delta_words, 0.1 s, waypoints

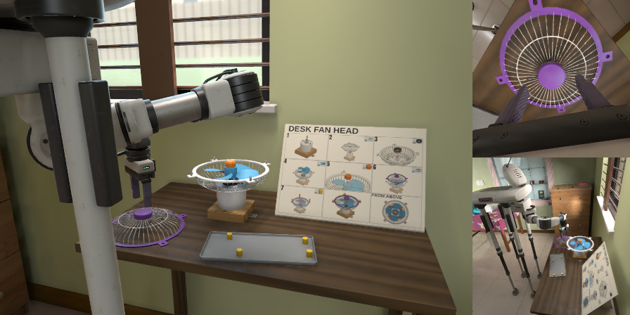R -285 378 983, 0 100 0, -59 0 81, 78. Base. Camera 1234, -1 26 97, 100 2 0

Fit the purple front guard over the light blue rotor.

R right 1 down 23 away 1 B500500500
